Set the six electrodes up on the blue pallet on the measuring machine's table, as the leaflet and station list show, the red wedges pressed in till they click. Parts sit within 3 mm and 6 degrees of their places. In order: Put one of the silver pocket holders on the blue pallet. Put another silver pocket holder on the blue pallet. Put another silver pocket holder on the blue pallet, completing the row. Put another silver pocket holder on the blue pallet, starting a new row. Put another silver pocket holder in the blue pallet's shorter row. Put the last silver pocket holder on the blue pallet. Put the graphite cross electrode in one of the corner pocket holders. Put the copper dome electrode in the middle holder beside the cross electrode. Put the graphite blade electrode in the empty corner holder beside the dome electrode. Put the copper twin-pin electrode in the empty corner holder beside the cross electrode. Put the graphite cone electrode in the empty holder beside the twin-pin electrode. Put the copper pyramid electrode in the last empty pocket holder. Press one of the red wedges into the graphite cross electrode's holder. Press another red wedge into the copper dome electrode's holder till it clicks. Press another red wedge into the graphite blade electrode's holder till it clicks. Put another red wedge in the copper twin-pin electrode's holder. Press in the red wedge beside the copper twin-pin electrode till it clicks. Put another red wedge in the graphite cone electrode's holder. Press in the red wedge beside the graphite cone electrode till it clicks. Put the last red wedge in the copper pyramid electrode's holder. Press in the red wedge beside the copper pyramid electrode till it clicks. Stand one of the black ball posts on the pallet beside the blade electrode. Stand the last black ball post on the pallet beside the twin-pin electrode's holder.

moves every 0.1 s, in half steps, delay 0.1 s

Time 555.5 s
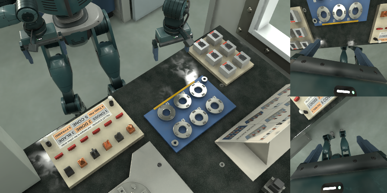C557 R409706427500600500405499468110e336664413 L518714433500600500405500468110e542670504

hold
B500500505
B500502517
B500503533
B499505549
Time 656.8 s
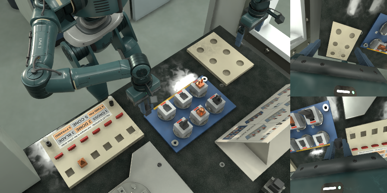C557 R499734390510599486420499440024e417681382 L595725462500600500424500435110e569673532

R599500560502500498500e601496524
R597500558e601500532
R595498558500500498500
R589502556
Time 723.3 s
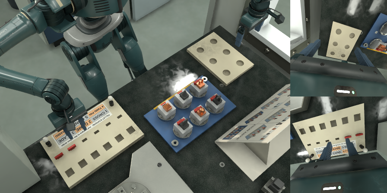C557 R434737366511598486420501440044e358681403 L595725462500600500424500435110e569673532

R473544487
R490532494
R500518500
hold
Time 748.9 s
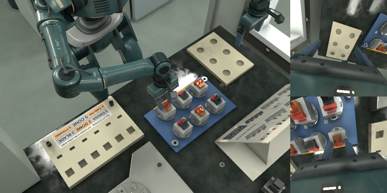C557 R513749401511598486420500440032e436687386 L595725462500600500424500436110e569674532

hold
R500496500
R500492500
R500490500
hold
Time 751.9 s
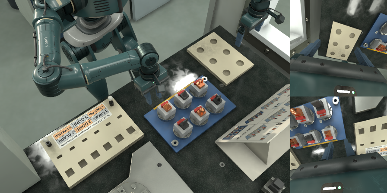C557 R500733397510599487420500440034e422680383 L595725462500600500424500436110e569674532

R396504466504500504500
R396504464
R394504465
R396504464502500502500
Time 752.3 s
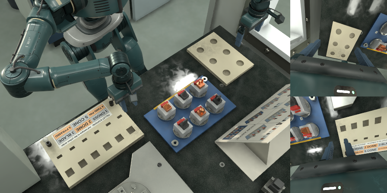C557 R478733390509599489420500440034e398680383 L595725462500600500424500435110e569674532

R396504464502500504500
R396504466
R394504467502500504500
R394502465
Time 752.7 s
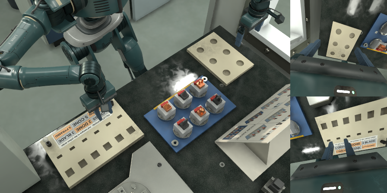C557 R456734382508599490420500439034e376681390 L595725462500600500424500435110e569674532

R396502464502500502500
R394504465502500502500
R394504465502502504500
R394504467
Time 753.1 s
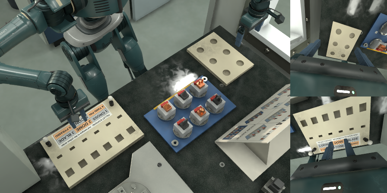C557 R431735374507599492420501439034e355682406 L595725462500600500424500435110e569674532

R398506466502500504500e452504556
R405510468e462506550 Le500504502
R423518475e476504537
R447524482e483500527
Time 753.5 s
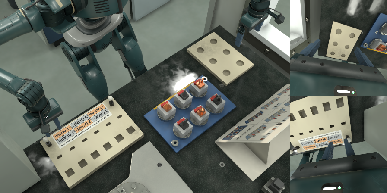C557 R413736368506600493420500440034e348682415 L595725462500600500424500436110e569674532

R472526491500500502500
R492520496
hold
R502504500
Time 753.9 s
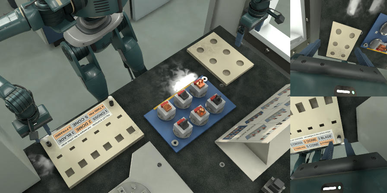C557 R406741365505600493420500440034e346682418 L595725462500600500424500435110e570674532

hold
hold
hold
R500514502
R498530502
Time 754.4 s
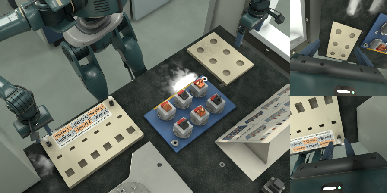C557 R406742365505600493420500440034e346682418 L595725462500600500424500435110e570674532

R498542502
R498550500
R498554502
R498552502
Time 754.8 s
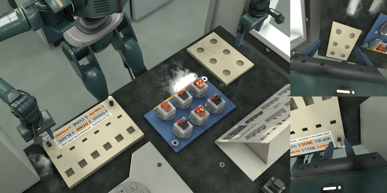C557 R406753366505600493420500440034e346682417 L595725462500600500424500436110e570674532

R498540500
R500526500
R500514500
hold
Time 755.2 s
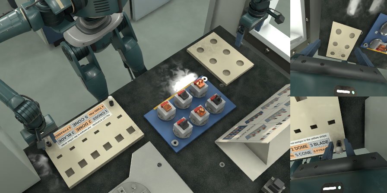C557 R406759366505600493420500440034e347681416 L595725462500600500424500436110e570674532

hold
R500498500500500500466
hold
hold
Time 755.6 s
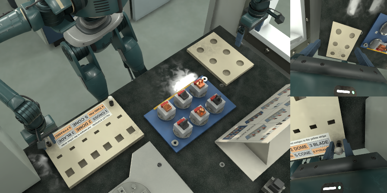C557 R406759366505600493420500440024e347681416 L595725462500600500424500435110e570674532

hold
hold
hold
R502480500
R504458500
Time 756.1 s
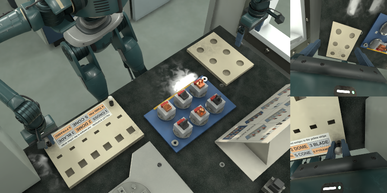C557 R406759366505600493420500440018e347681416 L595725462500600500424500435110e570674532

R514440499e496506504
R532434499e506508492 Le500494498
R564450499
R592474498
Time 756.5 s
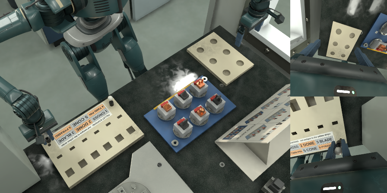C557 R409748366505600493420500440018e347682416 L595725462500600500424500435110e569674532

R608494499
R614498499500500498500
R616500499
R614500499
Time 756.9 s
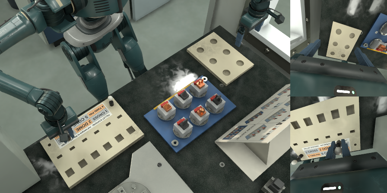C557 R430744365505600493420500440018e359682402 L595725462500600500424500435110e569673532

R616500501
R616500501e596496446
R614500499
R612498499
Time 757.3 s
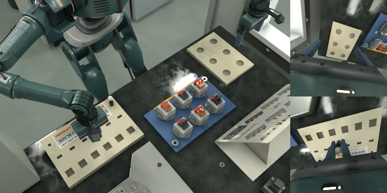C557 R457744365505600493420500440018e384682387 L595725462500600500424500435110e569673532

R614498501
R616498499
R614500499
R612500499
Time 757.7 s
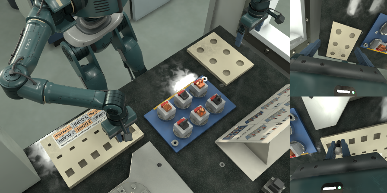C557 R478744365505600494420500440018e402683383 L595725462500600500424500436110e569673532

R612498499
R614500499
R614502499
R604504499
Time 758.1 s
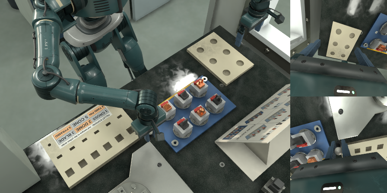C557 R502744366505600494420500440018e426684383 L595725462500600500424500435110e569673532

R582508498
R556514498
R528518497
R510518498
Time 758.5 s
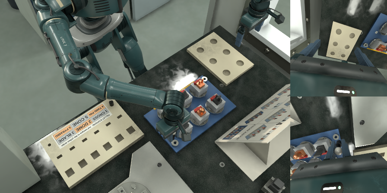C557 R520745366505600494420500440018e445686390 L595725462500600500424500435110e569673532

R500512498
hold
R500500500
hold
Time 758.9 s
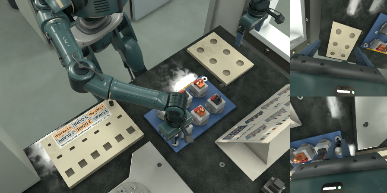C557 R522748365505600493420500440018e447687391 L595725462500600500424500435110e569673532

hold
R502506502
R506514506
R506526506
R502534502
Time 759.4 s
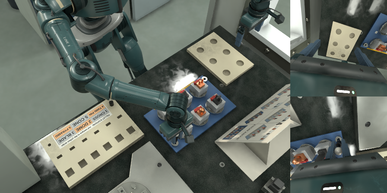C557 R523750366505600493420500440018e447688391 L595725462500600500424500435110e569673532

R498532500
R498526500500500500514
R500514500
hold
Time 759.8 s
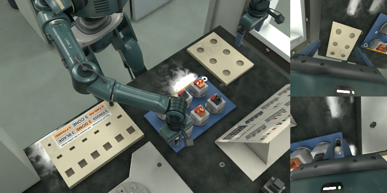C557 R523756366505600493420500440028e448691392 L595725462500600500424500436110e569673532

hold
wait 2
R500482500
R500460500
R502436500
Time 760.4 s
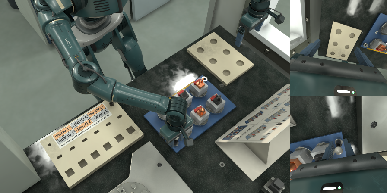C557 R523755366505600493420500440032e448691392 L595725462500600500424500435110e569673532

R498424500
R486432509
R471450519e457468478
R446470538e433476471
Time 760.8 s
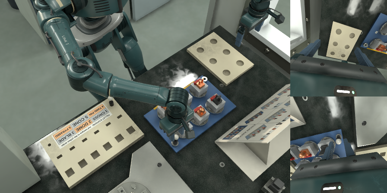C557 R522741367505600493420500440032e446684390 L595725462500600500424500435110e569673532

R426484551e413482468 Le500498498
R416494558
R415498560
R415500562
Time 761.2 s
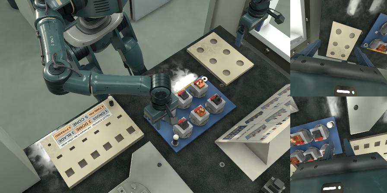C557 R508737376505600492420500440032e429680384 L595725462500600500424500435110e569673532

R413502562502500500500
R413500560
R415500560
R415500560
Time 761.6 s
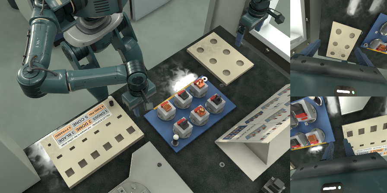C557 R489737389506600493420500440032e411679382 L595725462500600500424500435110e569673532

R415500560
R418502558e434494511
R424506553
R444512540
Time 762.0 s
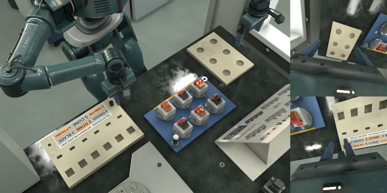C557 R471737401506600493420500440032e396679383 L595725462500600500424500435110e569673532

R461518526
R483520513
R494518504
R500510500
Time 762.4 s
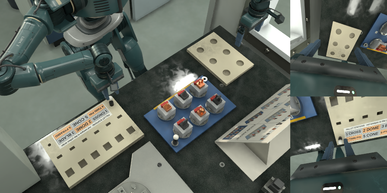C557 R462741408505600493420500440032e389681385 L595725462500600500424500435110e569673532

hold
hold
R494510504
R488524509
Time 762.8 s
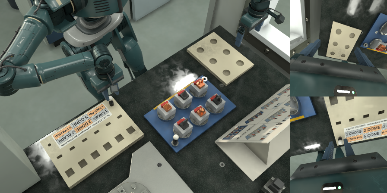C557 R462742408505600493420500440032e389681385 L595725462500600500424500435110e569673532

R488538507
R492548502
R496554500
R500552500
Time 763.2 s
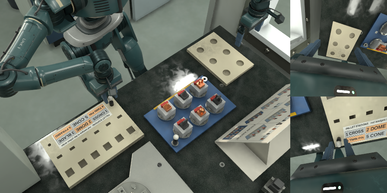C557 R460751409505600493420500440032e388684386 L595725462500600500424500435110e569673532

R500542500
R500526500
R500512502
hold
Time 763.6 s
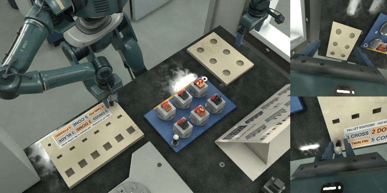C557 R461758409505600493420500440032e389687385 L595725462500600500424500435110e569673532

hold
R500500500500500500468
hold
hold
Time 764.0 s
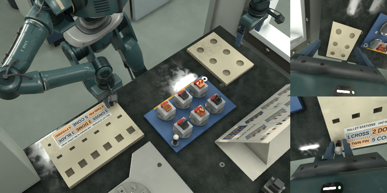C557 R461759409505600493420500440023e389688385 L595725462500600500424500435110e569673532

hold
hold
hold
R500482500
R502462500
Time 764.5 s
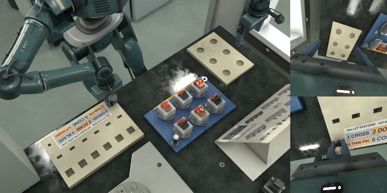C557 R460758409505600493420500440018e389688385 L595725462500600500424500435110e569673532

R510434502
R522416507
R547426518e553468486 Le500498500
R569450525e585472482
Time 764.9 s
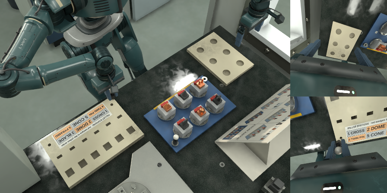C557 R464744410505600493420500440018e390683385 L595725462500600500424500435110e569673532

R587476532
R598492536
R602498538
R602502540
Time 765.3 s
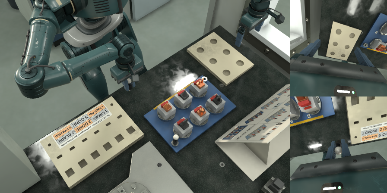C557 R482739417504600493420499440018e412680382 L595725462500600500424500435110e569673532

R602502540
R602502538
R602502538
R600502536
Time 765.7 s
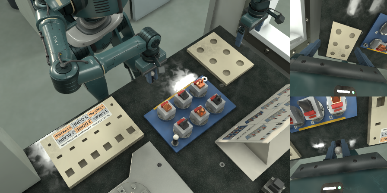C557 R504739425504600493420499440018e436680386 L595725462500600500424500435110e569673532

R600502536
R600502536
R602502536
R602502534
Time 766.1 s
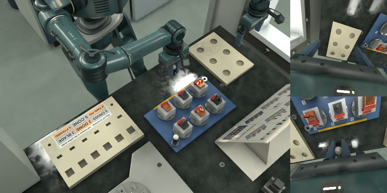C557 R525739433504600493420499440018e456681396 L595725462500600500424500435110e569673532

R603502528
R603502520
R594504506
R584508494
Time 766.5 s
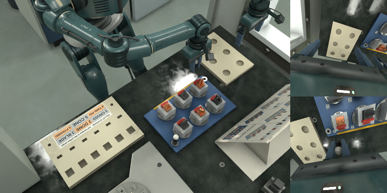C557 R546740439504600494420499440018e472683412 L595725462500600500424500435110e569673532

R564520489
R542532488
R520534489
R506526494
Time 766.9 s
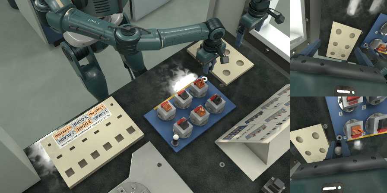C557 R558744438505600494420500440018e481685426 L595725462500600500424500435110e569673532

R500516498
R500506498
hold
hold
hold
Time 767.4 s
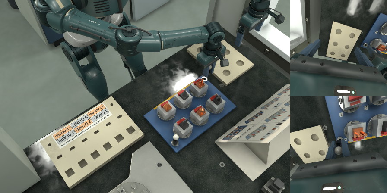C557 R558747437505600493420500440018e482687427 L595725462500600500424500435110e569673532

R496506504
R490512508
R490526506
R496534502
R498536500
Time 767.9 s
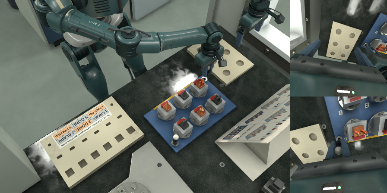C557 R557750438505600493420500440018e481689425 L595725462500600500424500435110e569673532

R500528500
R500514500
hold
hold
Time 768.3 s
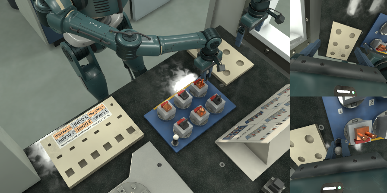C557 R557756438505600493420500440018e481692426 L595725462500600500424500435110e569673532

R500500500
R500500500500500500514
hold
hold
hold
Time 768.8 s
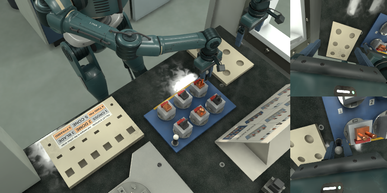C557 R557756438505600493420500440030e481692426 L595725462500600500424500435110e569673532

R500498500
R500482500
R500460500
R500428498
